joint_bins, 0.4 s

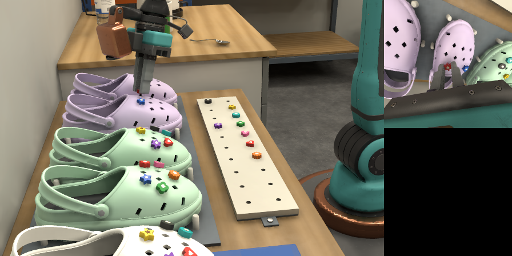R joints -26 -3 110 13 59 -29, 586 305 99, 14 28 -95, -77 63 7, 15. Camera 264 1239 446, 20 -89 -41, -98 -21 -3

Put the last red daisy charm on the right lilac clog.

128 128 128 128 128 128 0
